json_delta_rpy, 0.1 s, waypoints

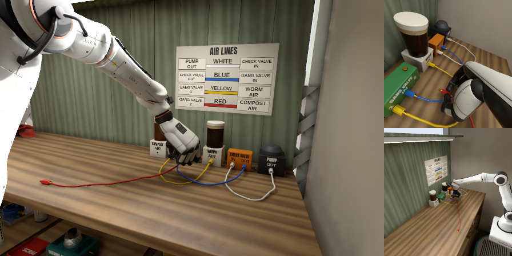R 707 -31 42, 28 21 -94, 1 -98 -22, 0, tips 24 51 155, 26 78 157, 9 65 87, -14 62 78, -32 60 71. Base. Camera 6 -312 329, 93 32 -19, 34 -94 4

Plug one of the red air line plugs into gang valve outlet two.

{"arm": {"position": {"x": 15.8, "y": 0.3, "z": -5.0}, "rotation": {"roll": 0.2, "pitch": 0.3, "yaw": -0.5}, "thumb": {"thumb_x": 2.1, "thumb_y": 11.2, "thumb_z": -5.2}, "index": {"index_x": 2.1, "index_y": -10.1, "index_z": -5.9}, "middle": {"middle_x": 0.0, "middle_y": 0.0, "middle_z": 0.2}, "ring": {"ring_x": -0.4, "ring_y": -0.2, "ring_z": -0.7}, "little": {"little_x": 0.3, "little_y": 0.0, "little_z": 0.2}}, "base": {"forward": 0.0, "left": 0.7, "turn_left": 0.0}}
